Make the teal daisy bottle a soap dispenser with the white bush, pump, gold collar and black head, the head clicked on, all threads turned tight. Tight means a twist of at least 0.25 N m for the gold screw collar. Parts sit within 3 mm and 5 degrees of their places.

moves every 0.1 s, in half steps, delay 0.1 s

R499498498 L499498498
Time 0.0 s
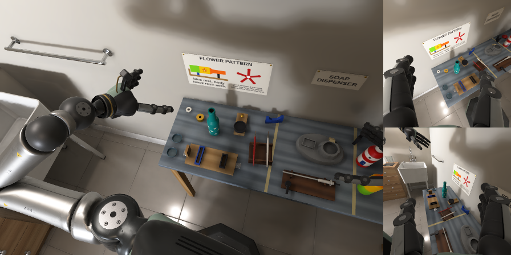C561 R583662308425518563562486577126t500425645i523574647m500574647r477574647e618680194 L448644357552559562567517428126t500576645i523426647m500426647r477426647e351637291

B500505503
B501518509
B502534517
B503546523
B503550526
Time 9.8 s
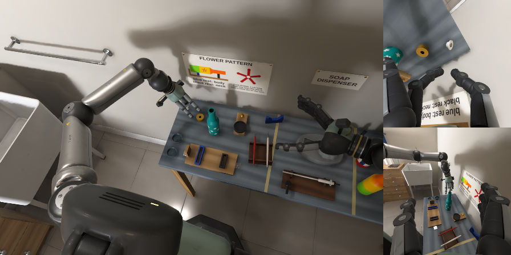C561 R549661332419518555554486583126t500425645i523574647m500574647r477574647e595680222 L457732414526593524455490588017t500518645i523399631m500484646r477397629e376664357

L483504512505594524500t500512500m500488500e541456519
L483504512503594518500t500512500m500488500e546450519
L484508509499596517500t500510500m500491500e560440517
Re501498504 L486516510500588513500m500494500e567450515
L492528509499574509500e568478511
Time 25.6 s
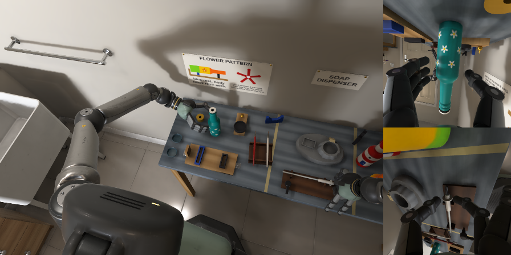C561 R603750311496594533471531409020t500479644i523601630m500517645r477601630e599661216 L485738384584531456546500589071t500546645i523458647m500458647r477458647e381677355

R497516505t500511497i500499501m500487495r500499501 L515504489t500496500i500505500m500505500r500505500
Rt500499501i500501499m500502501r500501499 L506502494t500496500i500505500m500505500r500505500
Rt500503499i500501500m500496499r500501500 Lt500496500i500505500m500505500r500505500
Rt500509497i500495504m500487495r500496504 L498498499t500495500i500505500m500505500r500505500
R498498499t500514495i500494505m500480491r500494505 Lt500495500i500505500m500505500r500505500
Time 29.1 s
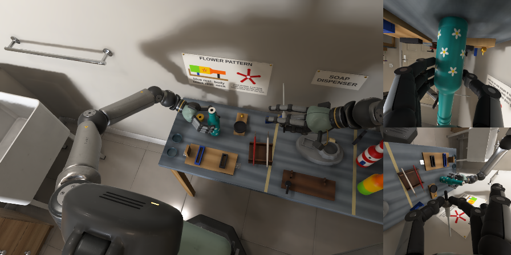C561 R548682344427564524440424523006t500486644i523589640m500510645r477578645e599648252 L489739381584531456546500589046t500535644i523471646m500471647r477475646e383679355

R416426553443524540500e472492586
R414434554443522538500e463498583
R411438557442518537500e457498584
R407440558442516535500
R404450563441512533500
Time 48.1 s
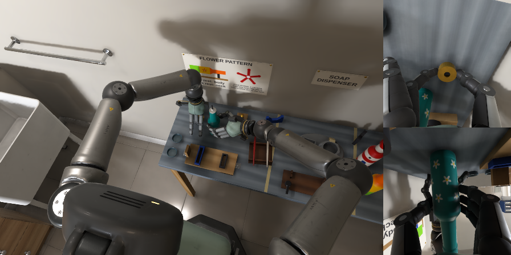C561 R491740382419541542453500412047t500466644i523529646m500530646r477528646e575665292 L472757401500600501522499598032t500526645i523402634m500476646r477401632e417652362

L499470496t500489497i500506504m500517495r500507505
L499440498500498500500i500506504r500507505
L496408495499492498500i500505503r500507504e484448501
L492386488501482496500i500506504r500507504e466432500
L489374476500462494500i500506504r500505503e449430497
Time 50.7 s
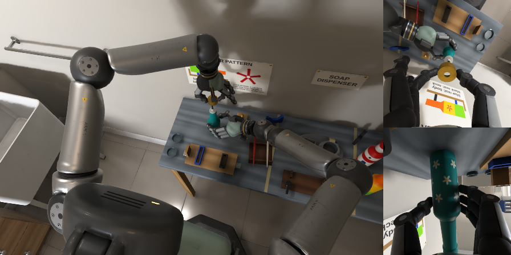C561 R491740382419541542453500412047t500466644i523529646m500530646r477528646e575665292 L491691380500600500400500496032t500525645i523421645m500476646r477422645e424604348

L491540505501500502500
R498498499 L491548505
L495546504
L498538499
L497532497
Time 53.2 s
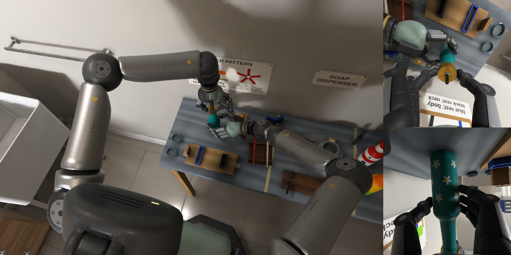C561 R491740382419541542453499412047t500466644i523529646m500530646r477528646e575665292 L490711382499600500400499506031t500525645i523421645m500476646r477422645e425613353

L498504499499602498500e506492494
L498502499499608498500e506498498
L498504501500608500500e504504501
L498504501500608500500e505510503
L498504499500608500500e504506501
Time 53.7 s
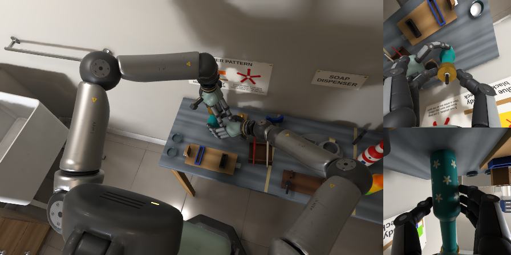C561 R491740382419541542453499412047t500466644i523529646m500530646r477528646e575665292 L490711382500600500454500589031t500525644i523421645m500476646r477422645e425611352

L498504499500608500500e504506501
L498504499500608500500e504512505
L498504501500610500500
L498504501499610498500e506504500
L499502498499608498500e505508503
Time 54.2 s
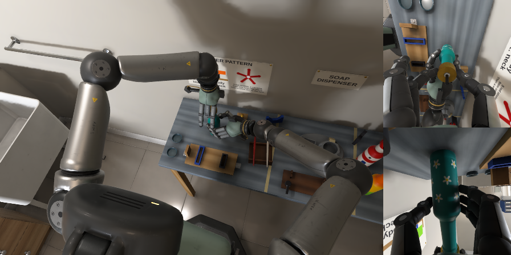C561 R491740382419541542453499412047t500466644i523529646m500530646r477528646e575665292 L490711382500600500542500591031t500525644i523421645m500476646r477422645e426611352

L500502500500608500500e507508502
L500504500502608499500e509508501
L499504498501608498500e507508502
L499502498499608498500e507506502
L498504499500608500500e509508501
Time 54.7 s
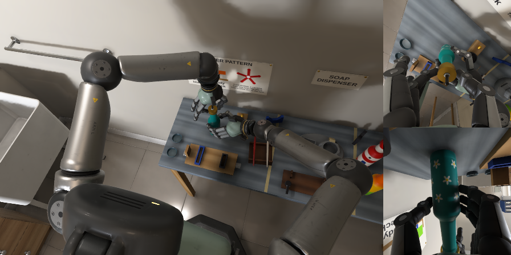C561 R491740382419541542453499412047t500466644i523529646m500530646r477528646e575665292 L490711382500600500599500512031t500525644i523421645m500476646r477422645e426611352

L499504498500610500500e509508501
L499502498500608500500
L499504498499596498500
L499502498499578498500e511496495
L499502498500546500500
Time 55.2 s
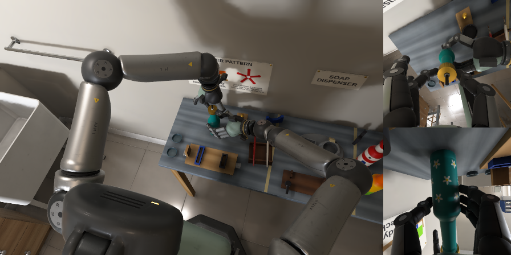C561 R491740382419541542453499412047t500466644i523529646m500530646r477528646e575665292 L490711382500600499566500425031t500525644i523421645m500476646r477422645e427609351

L498504499500516500500
hold
L498502499
Lt500492498i500501500m500512497
Rt500531490i500481494m500481495 L498502499t500497499m500504499
L496502499500498500500t500501500i500499500m500499500
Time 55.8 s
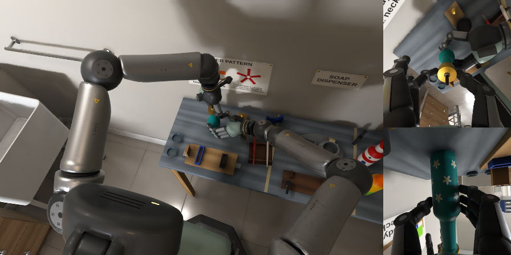C561 R491740382419541542453499412047t500466644i523529646m500530646r477528646e575665292 L490711382500600499549500413032t500526645i523422645m500476646r477422645e427609350

L496502499500496500500i500499500
L496502499500488500500t500501500
L496500499500462500500m500499500
L497500497500436500500t500503500m500497500
L499498496502412499500t500506500i500493496m500494500r500492496
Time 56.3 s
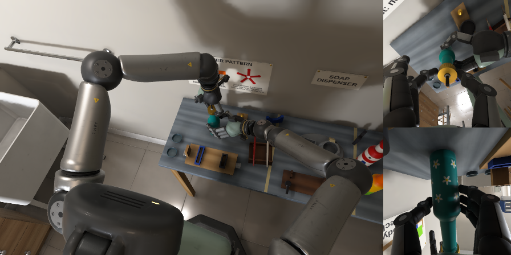C561 R490740382419541542453499412047t500465644i523529646m500530646r477528646e575665292 L490712382500600499566499425036t500528645i523421645m500474647r477422645e426610351

L499498496500396500500t500507500i500487492r500486492
L497498497500392500500t500504500i500483489r500486492
L497500497501392502500t500501500i500487491r500487491
L499500496501390502500i500489492r500488491
L501500496500390500500e502520508
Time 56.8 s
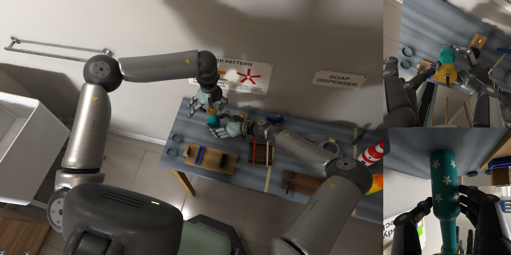C561 R491740382419541542453500412047t500465644i523529646m500530646r477528646e575665292 L490712382500600500597500523047t500533645i523402633m500469647r477403634e423619356

L499498496500390500500i500496496e504504501
L497498497500392500500r500497498
L499498496500390500500i500499499e506504500
L499500498500392500500e511496496
L501498498501392502500i500497498e510504499
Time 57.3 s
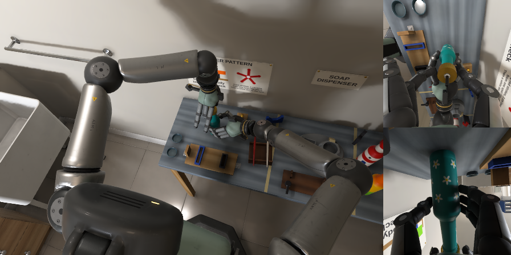C561 R490740382419541542453500412047t500465644i523529646m500530646r477528646e575665292 L490712382501600500538500592047t500533645i523401632m500469647r477398630e422619356

L499498498501392502500i500496497r500499499e510504499
L499498498500390500500i500498498e506506500
L499498498500390500500e508504500
L499498498500390500500i500499499e508502500
L499498498500392500500e508498498
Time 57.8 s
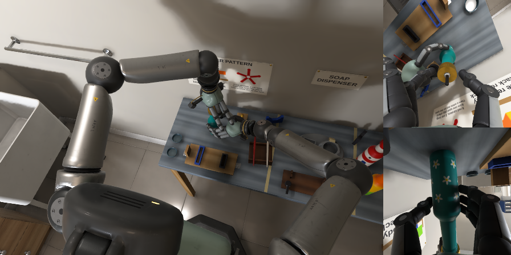C561 R491740382419541542453500412047t500465644i523529646m500530646r477528646e575665292 L490712382500600500439500580047t500533645i523399631m500469647r477399630e423619356

L499500498500392500500e508500498
L498498499500390500500e508504500
L498498499500390500500e508502500
L498498499500394500500
L498498499500404500500e508504500
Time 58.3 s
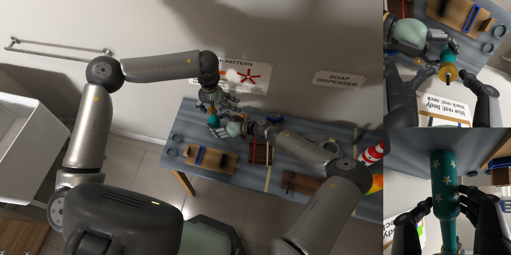C561 R491740382419541542453500412047t500465644i523529646m500530646r477528646e575665292 L490712382500600500401500489047t500533645i523399630m500469647r477399630e424619356

L498500499500422500500
L499498498500456500500
L499498498500486500500
hold
hold
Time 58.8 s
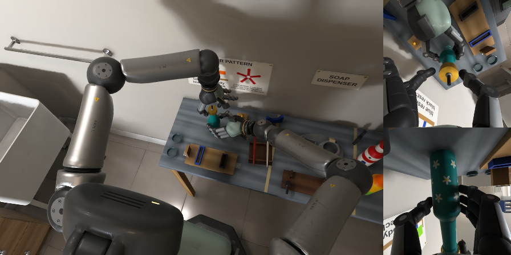C561 R491740382419541542453500412047t500465644i523529646m500530646r477528646e575665292 L490712383500600500417500444047t500533645i523399630m500469647r477399630e424620356

L496494495500500500500t500499500m500502500e505494496
L496490495t500495500m500505500
hold
Lt500495500m500505500
Lt500495500m500505500
Lt500495500m500505500
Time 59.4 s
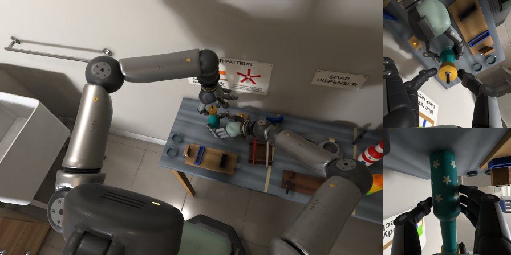C561 R491740382419541542453500412047t500465644i523529646m500530646r477528646e575665292 L490711382500600500417500444038t500529645i523399630m500473647r477399630e424619356

Lt500501500m500505500
Lt500496499i500499499m500507498r500499499
Lt500486496i500502501m500520493r500502501
L499498496500506500500t500477492i500505504m500531486r500505504
L499498496500534500500t500476491i500507505m500533485r500507505
L499498496500566500500t500476491i500505504m500534484r500505504
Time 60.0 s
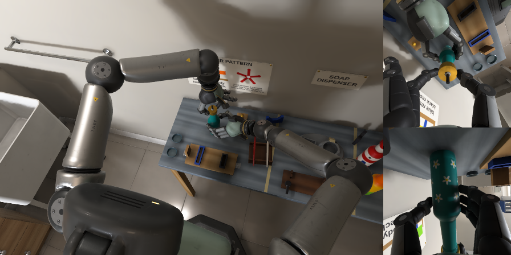C561 R491740382419541542453500412047t500465644i523529646m500530646r477528646e575665292 L490711382499600500414499449031t500526645i523405636m500477646r477405636e424619356

L497498497500590500500i500503502r500503502
L497498497499604498500i500501501r500501501e510474486
L498498499499612498500
L499498496502612499500i500502501r500502501
L499498496502612499500
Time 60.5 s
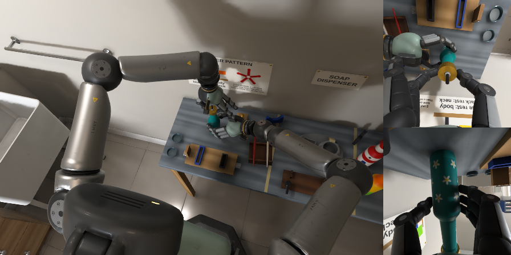C561 R491740382419541543453500412047t500465644i523529646m500530646r477528646e575665292 L490711382500600500407500537030t500525644i523410639m500477646r477410639e425613353

L497498497500614500500e508490493
L497498497499612498500i500503502r500503502
L498498499499612498500i500504502r500504502e505496496
L498498499500614500500e504504501
L497496497500612500500e504504501
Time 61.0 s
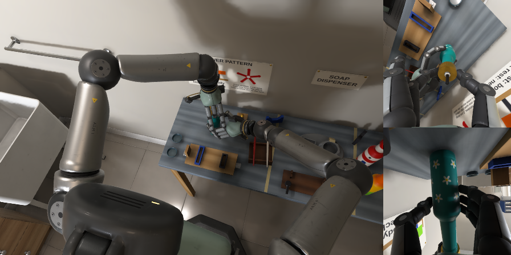C561 R491740382419541543453500412047t500465644i523529646m500530646r477528646e575665292 L490711382500600500489500599030t500525644i523415642m500477646r477415642e426609350

L497498497500612500500i500503501r500503501e504502499
L498498499500612500500e504502499
L498496499499614498500i500504502r500504502e506500498
L498498499499612498500i500504502r500504502e506500500
L498498499500612500500e507506502
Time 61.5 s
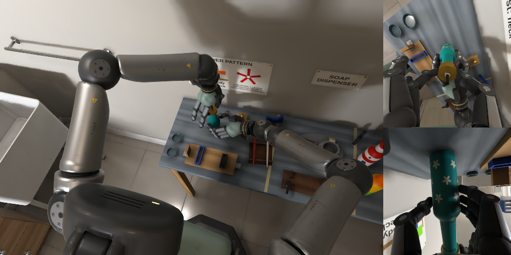C561 R491740382419541543453500412047t500465644i523529646m500530646r477528646e575665292 L490711382501600500582500557030t500525644i523420644m500477646r477420644e426608350

L498498501500612500500e506504500
L498498501499614498500e506504500
L498496499501614498500e507506502
L498498499502612499500e505508503
L499498498500610500500e508504500
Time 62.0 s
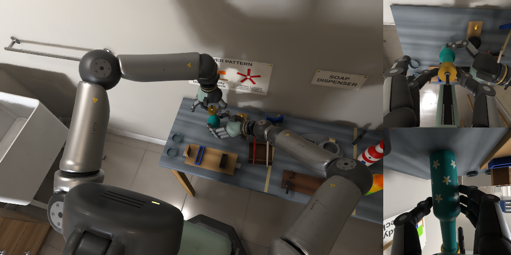C561 R491740382419541543453500412047t500465644i523529646m500530646r477528646e575665292 L489711382500600500590500456030t500526644i523422645m500477646r477422645e426608350

L499496498499598498500e508504500
L499496498499582498500
L499498498500548500500
hold
L498496499
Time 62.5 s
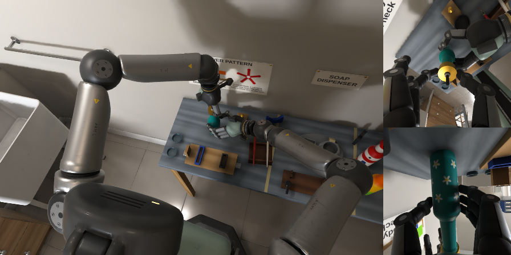C561 R491740382419541542453500412047t500465644i523529646m500530646r477528646e575665292 L490712382499600500540500408030t500526644i523422645m500477646r477422645e428608349

hold
hold
hold
Lt500488497m500518494
L499496498499498498500t500499500m500501500
L499498498499496498500t500501500m500499500
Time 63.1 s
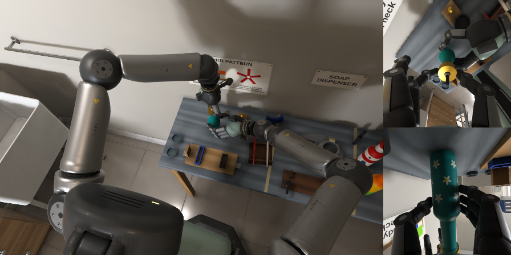C561 R491740382419541542453500412047t500465644i523529646m500530646r477528646e575665292 L490711382500600500541500409031t500526645i523422645m500477646r477422645e428607349

L499498498500488500500
L497498497500462500500t500500499
L497498497500434500500t500500499m500500499
L497500497500410500500t500504500i500498499m500496500r500498499
L497500497500396500500t500507500i500487493m500492500r500487493
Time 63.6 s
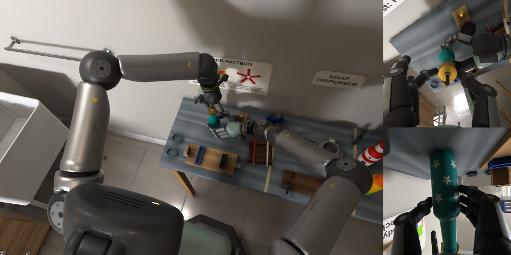C561 R491740381419541542453500412047t500465644i523529646m500530646r477528646e575665292 L490711382500600500572500430036t500528644i523422645m500475646r477422645e426609351

L497498497500392500500i500482489m500493500r500482489
L499498496499390502500t500503500i500482488m500497500r500482488
L499500496499388502500i500488491r500488491
L499500496500388500500i500492494r500492494
L499498496500388500500e500514506
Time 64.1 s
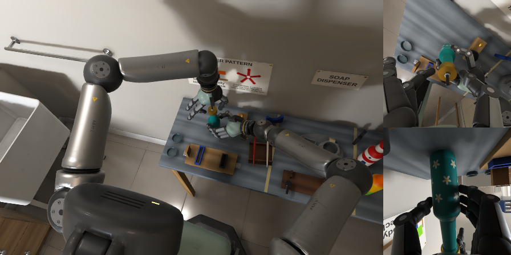C561 R491740382419541542453500412047t500465644i523529646m500530646r477528646e575665292 L490711382500600499596500526048t500534645i523401632m500468646r477401632e423617355

L499498496501388502500i500498498r500498498e506506500
L499498496501388502500i500499499r500499499e508500498
L499498496500390500500e506502500
L499496498500390500500i500497497r500497497e506502500
L499500498500390500500e510502499
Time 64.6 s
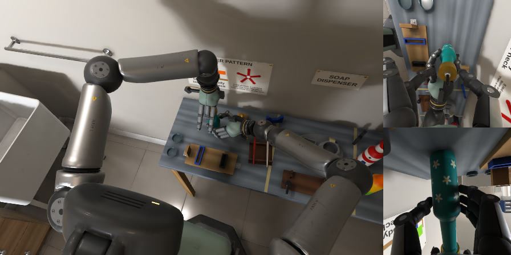C561 R491740382419541542453500412047t500465644i523529646m500530646r477528646e575665292 L490711382500600500524500597047t500534645i523400631m500468646r477400631e422619356

L499500498500388500500e510504499
L499498498501390502500e510500497
L499498498501388502500e508504500
L499498498500390500500e508502500
L499498498500390500500e508502500
